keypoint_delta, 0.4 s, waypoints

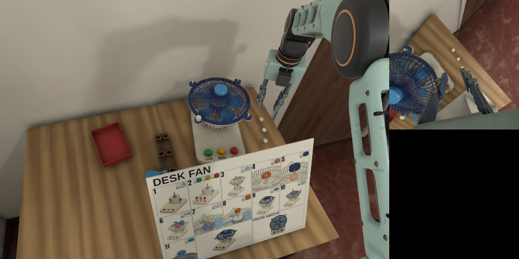R 264 632 564, 0 100 3, 98 0 -21, 40. Base. Camera 807, 4 81 58, 100 -4 0

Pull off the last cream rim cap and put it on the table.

R411445483503501503496500481 B500500500
